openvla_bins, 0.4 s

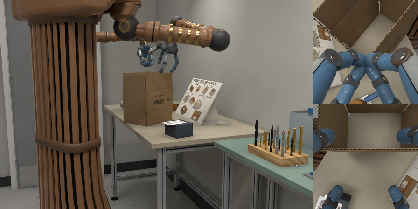R 22 -238 2068, -35 84 41, 94 28 21, 132, tips 0 -76 179, 75 0 179, 0 76 179, -76 0 179. L -62 -287 2371, 16 81 -56, -77 -26 -59, 3, tips 0 12 176, 11 0 176, 0 -11 175, -11 0 176. Base. Camera 467, 0 -99 -16

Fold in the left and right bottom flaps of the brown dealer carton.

81 130 119 88 138 77 172 128 128 128 128 128 128 128 128 128 128 128 128 186 131 114 161 182 158 18 128 138 134 143 128 136 128 114 137 113 128 136 128 128 128
